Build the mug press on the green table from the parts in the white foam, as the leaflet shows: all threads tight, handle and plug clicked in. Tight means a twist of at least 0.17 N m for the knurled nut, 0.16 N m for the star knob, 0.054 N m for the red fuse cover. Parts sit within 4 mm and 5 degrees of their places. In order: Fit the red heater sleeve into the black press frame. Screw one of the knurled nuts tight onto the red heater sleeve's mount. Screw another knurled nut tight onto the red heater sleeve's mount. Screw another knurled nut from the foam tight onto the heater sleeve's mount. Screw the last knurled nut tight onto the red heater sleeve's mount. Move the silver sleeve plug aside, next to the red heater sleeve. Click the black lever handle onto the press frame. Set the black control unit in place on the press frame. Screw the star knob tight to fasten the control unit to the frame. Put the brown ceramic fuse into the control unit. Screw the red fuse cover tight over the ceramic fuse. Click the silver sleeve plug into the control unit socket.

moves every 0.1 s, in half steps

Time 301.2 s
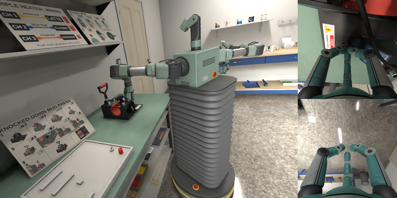C521 R674595599500600500442500581014t500485647i513508646m487507646e704541535 L439617549500600500404500472001t500509645i508496644m493496644e439535482

L500504497t500505503i505497504m495497503
L500512497
L500518497
L500520497500504500500
L501516499500540500500e503498514
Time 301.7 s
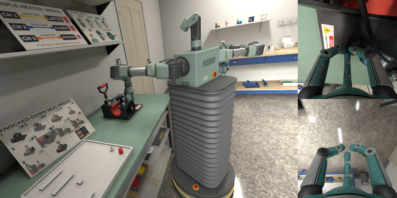C521 R674595599500600500442500581014t500485647i513508646m487507646e704541535 L439618549500600501403500474008t500512646i511494646m490494646e439536482

L500516497500588500500e504494517
L500516497497626500500e503496514
L500516497499646499500e503494511
L498516496499652499500t500502501m499498501e503494508
L498514496500654500500
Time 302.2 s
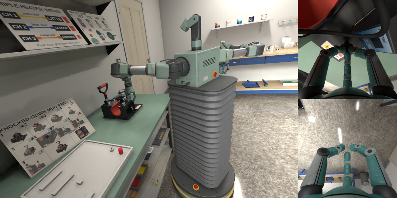C521 R674595599500600500442500581014t500485647i513508646m487507646e704541535 L439619549500600500421500561007t500511646i510493646m490495646e440533484

L498514496500652500500t500503501
L498514496500652500500t500504501i502500501m498498501
L498514496500652500500t500504502i503501502m498497502
L498514496500654500500t500504502i504501502
L498514496500654500500t500504502
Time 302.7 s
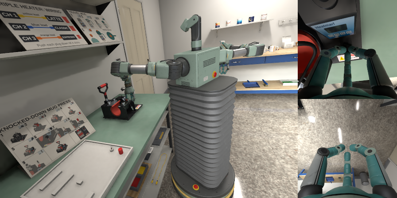C521 R674595599500600500442500581014t500485647i513508646m487507646e704542535 L439619549500600500518500598007t500512646i509493646m489495646e441531485

L497514494500654500500i505501502
L497514494500654500500t500505502i505501502
L497514494500654500500i505500502m499496502
L497514494499654501500i505500502
L498514493499652501500t500504502i505499502
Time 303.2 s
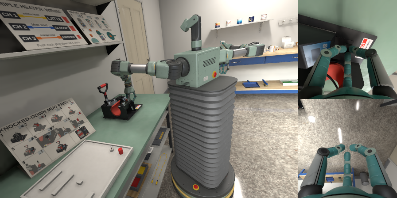C521 R674595599500600500442500581014t500485647i513508646m487507646e704542535 L439619549500600500596500528008t500513646i511495646m489495646e441529486

L498514493499652501500m498495502
L498514493500652500500i505498502e502498510
L498514493500654500500t500503502e502498510
L497514494500650500500i504497502m498496502e503494508
L497516494499614501500e502504510
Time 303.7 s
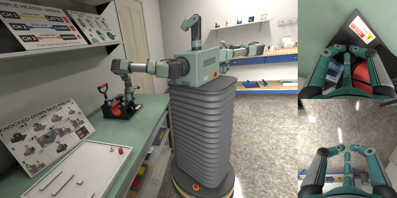C521 R674595599500600500442500581014t500485647i513508646m487507646e704541535 L440618549500600500569500428011t500514647i513495647m489493647e441527487

L495516493499566501500t500502502i503497502m497497502e502504507
Li502497502
L494516495
Lt500501502i502496502m497498502
Li502496502
Lt500501501i501496502
Li501497501m497499501
L493512496
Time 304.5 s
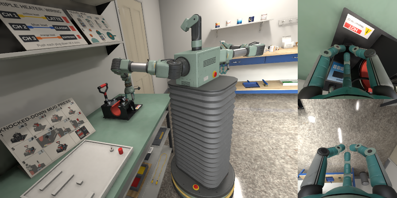C521 R675595599500600500442500581014t500485647i513508646m487507646e704541535 L440618549500600500555500416011t500514648i512494647m489492647e442527487

L494498495t500501500m497500501
L494488495500482500500i500497501
L497486494500436500500e497502492
L500488497501392501500t500499500i500499500m500501500e494514486
L503492497501362501500t500499499i499502499m502501499
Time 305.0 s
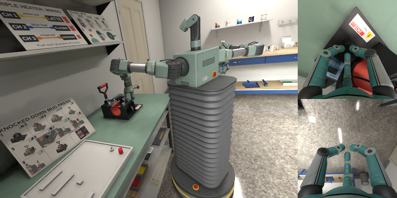C521 R674595599500600500442500581014t500485647i513508646m487507646e704541535 L439617549500600499576499435014t500514648i512491648m486492648e441527486

L503494497500352500500
L501498496500348500500t500499499i499502499m502501499
L500498497500348500500
L500498497500348500500
L500498497500348500500
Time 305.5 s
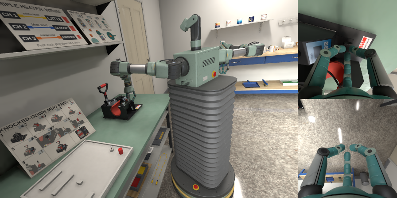C521 R674595599500600500442500581014t500485647i513508646m487507646e704541535 L439617549500600500588500548010t500513647i512493647m489493647e440530484

L500498497500348500500
L500498497500346500500
L500498497500346500500
L500498497500346500500
L500498497500348500500
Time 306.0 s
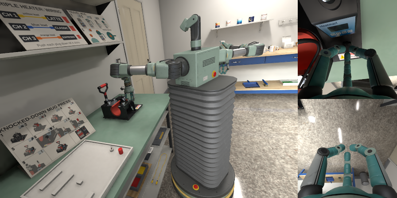C521 R674595599500600500442500581014t500485647i513508646m487507646e704541535 L439617549500600500496500600010t500513647i511493647m489494647e440533483

L500498497500348500500
L500498497500348500500
L500498497500348500500e499512499
L501498499500348500500
L500498497500348500500
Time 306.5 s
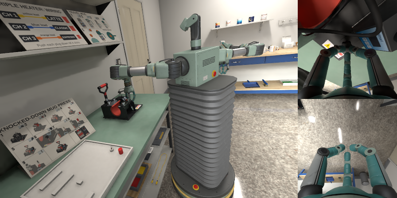C521 R674595599500600500442500581014t500485647i513508646m487507646e704541535 L439617549500600500409500541010t500513647i511493647m489494647e439536482

L500500497500348500500
L500498497500348500500
L500498497500346500500
L500498497500346500500
L500498497500348500500e499516499
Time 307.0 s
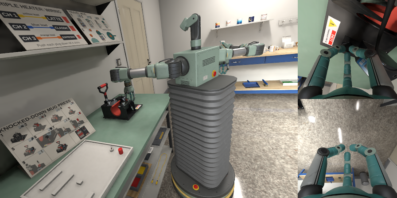C521 R674595599500600500442500581014t500485647i513508646m487507646e704541535 L439617549500600500423500436010t500513647i511493647m489494647e439540480

L500498497500348500500
L500498497500348500500
L500496497500366500500
L500498497500410500500
hold
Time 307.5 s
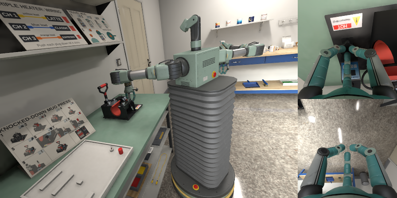C521 R674595599500600500442500581014t500485647i513508646m487507646e704542535 L439617549500600500500500400010t500513647i511493647m489494647e439544480

hold
hold
hold
L501506499
L501514499
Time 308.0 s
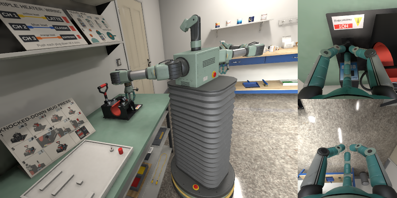C521 R674595599500600500442500581014t500485647i513508646m487507646e704542535 L439617549500600500507500400010t500513647i511493647m489494647e439544480

L501520499
L500520497500508500500
L500516497500550500500
L498516496500596500500m500499500
L498516496500632500500
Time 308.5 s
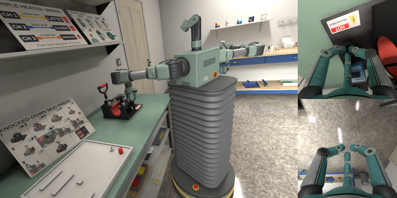C521 R675595599500600500442500581014t500485647i513508646m487507646e704542535 L439619549499600500474500403008t500512646i510494646m489495646e439544480

L498516496499648499500
L497514494499654501500m500497501e501480511
L497514494499654501500t500502501i502500501m499497501
L497514494500654500500t500503502
L497514494500654500500m498496502
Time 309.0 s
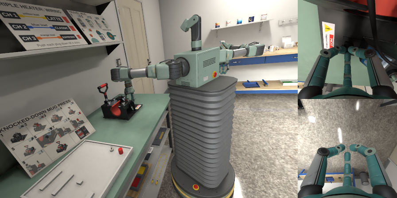C521 R674595599500600500442500581014t500485647i513508646m487507646e704542535 L439619549500600500402500479006t500511645i509493645m490495646e439540482

L497514494500654500500i503501502
L497514494499654501500t500505502i504501502
L497514494499654501500t500505502m497497502
L497514494499654501500t500506503i505501503
L497514494500654500500m496497503
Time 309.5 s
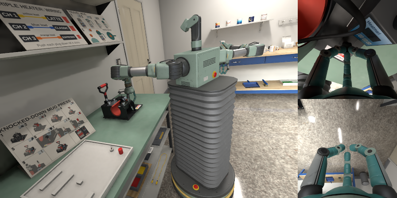C521 R674595599500600500442500581014t500485647i513508646m487507646e704542535 L439619549500600500437500578006t500511646i509493646m490494646e439537483

L498514493500654500500t500506503
L497514494500654500500i506501503
L497516494499654501500t500506503i507501503
L497516494499654501500e503490511
L497516494499656501500t500506502i507500502m497496502e503488508
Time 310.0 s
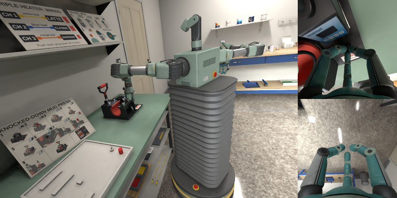C521 R675595599500600500442500581014t500485647i513508646m487507646e704542535 L439619549500600500542500591008t500512647i510495647m488494647e440534484

L497516494499656501500
L497516494500654500500i506498502
L497516494500654500500i506498502
L498516496500654500500t500500501m499495502
L498514496499654501500t500498500i506497503
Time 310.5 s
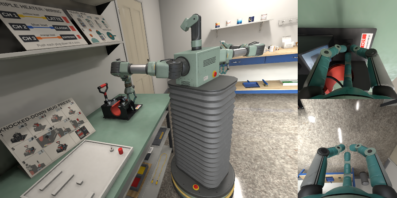C521 R674595599500600500442500581014t500485647i513508646m487507646e704541535 L439619549500600500600500503012t500517648i511496646m488495646e440531485

L497514497499654501500t500497499i506496503m499494503
L497514497500656500500t500497498
L497514497499648499500t500496498i506496503m499493503
L497514497499606499500i506496503
L497514497t500496498i506495503m498492503
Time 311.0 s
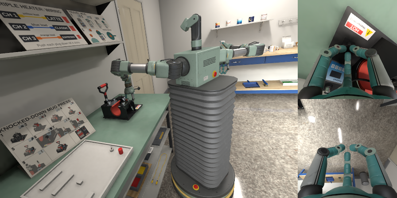C521 R674595599500600500442500581014t500485647i513508646m487507646e704541535 L439619549500600500559500419010t500515648i511495646m490495646e441529486

L497514497500522500500
Lt500495498m497492503
Li505494503
Lt500494498i505494504
Lm497492504
Li505494504
L496506499t500494497m496492503
L496492499t500493497i505493504m496491503
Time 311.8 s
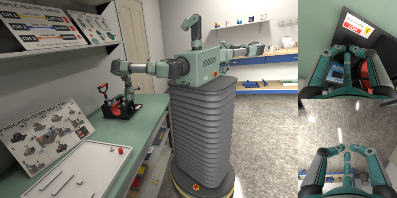C521 R675595598500600500442500581014t500485647i513508646m487507646e704541535 L440619548500600500554500416009t500514647i511495647m490494647e441529486

L496484499500474500500
L497484500500426500500
L500488497500384500500t500502501i502498501m500504499
L503492497500360500500t500504502i497503498m502507498e500502500
L501496496500350500500i496505497e500504500
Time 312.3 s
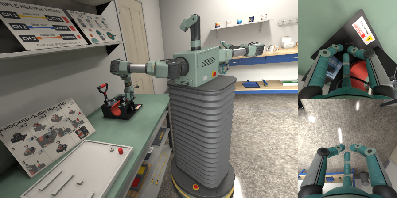C521 R674595599500600500442500581014t500485647i513508646m487507646e704541535 L439617549500600500590500456014t500510646i516489650m487490648e441528485

L501498496500348500500t500503501i496505497m502504498
L500498497500348500500
L500498497500348500500t500501500
L500498497501346501500
L500498497501346501500
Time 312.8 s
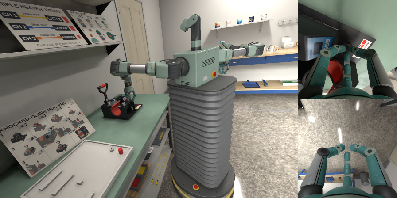C521 R674595599500600500442500581014t500485647i513508646m487507646e704541535 L439617549500600499586500552010t500513647i512493647m489494646e440530484

L500498497500348500500
L500498497501348499500
L500498497500348500500
L500498497500348500500e499510499
L500498497500348500500
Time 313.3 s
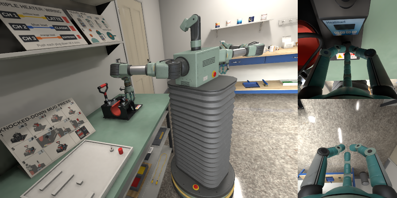C521 R674595599500600500442500581014t500485647i513508646m487507646e704541535 L439617549500600500481500598010t500513647i512494647m489494646e440533483

L500498497500346500500
L500498497500346500500
L500498497500348500500
L500498497500348500500
L500498497500348500500
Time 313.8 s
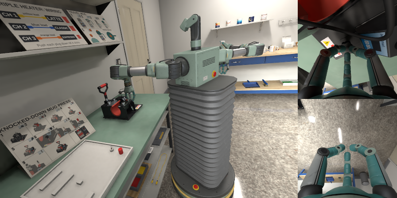C521 R674595599500600500442500581014t500485647i513508646m487507646e704541535 L439617549500600500403500526010t500513647i512494647m489494646e439536482

L501498499500348500500
L500498497500348500500e500512500
L500498497500348500500
L500498497500348500500
L500496497500346500500
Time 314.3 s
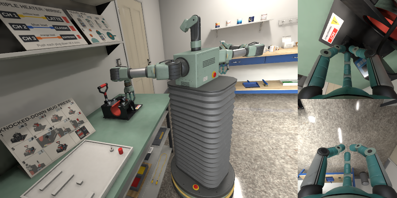C521 R674595599500600500442500581014t500485647i513508646m487507646e704542535 L439617549500600500433500425010t500513647i512494647m489494646e439539481

L500498497500346500500
L500498497500374500500
L500500497500422500500
hold
hold
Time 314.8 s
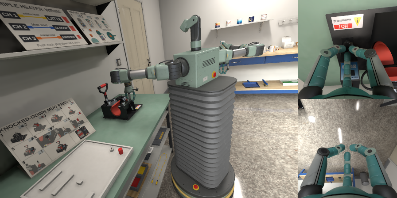C521 R674595599500600500442500581014t500485647i513508646m487507646e704542535 L439617549500600500506500400010t500513647i512494647m489494646e439542480

hold
hold
L500506497
L500514497
L500520497
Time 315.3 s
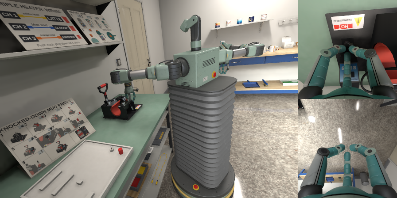C521 R674595599500600500442500581014t500485647i513508646m487507646e704542535 L439618549500600499506499400010t500513647i512494647m489494646e439543480

L501522499500508500500
L500516497500548500500
L500516497500596500500i500499500
L498516496500632500500
L497516497500648500500
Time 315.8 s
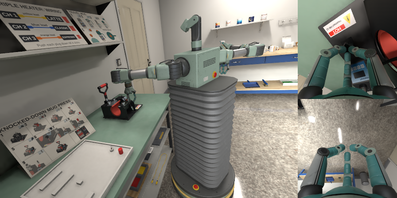C521 R675595599500600500442500581014t500485647i513508646m487507646e704542535 L439619549500600500455500411007t500512646i510494646m489495646e439543481

L497514497500652500500m499499501e500482506
L497514497500654500500t500502502i502500502m499498502
L498514496500654500500
L498514496500654500500t500504502i502500502m498497502
L497514494500654500500t500504502
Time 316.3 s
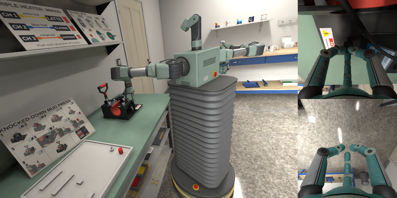C521 R675595599500600500442500581014t500485647i513508646m487507646e704541535 L440619549500600500400500500006t500511646i510493646m490495646e439538482

L497516494500654500500t500505502
L497516494500654500500i503500502m497496502
L497516497500656500500t500505502i503501502
L497514497500656500500t500506502i504501502
L497516497501654501500m496496502
